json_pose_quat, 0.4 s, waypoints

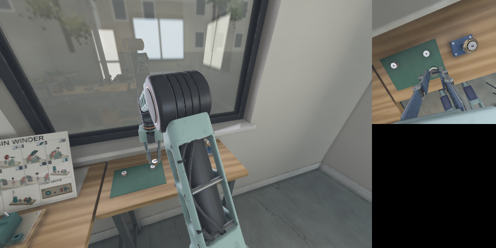R 541 22 114, 0 1 -100, -20 -98 -1, 28. Base. Camera 2 97 592, 80 -37 -48, -42 -91 0
{"arm": {"position": [0.541, 0.022, 0.114], "rotation": [0.003, -0.995, 0.101, 0.002], "gripper": 0.028}, "base": [0.000, 0.000, 0.000]}

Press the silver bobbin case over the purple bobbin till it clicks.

{"arm": {"position": [0.554, -0.070, 0.139], "rotation": [0.000, -0.998, 0.068, 0.004], "gripper": 0.020}}
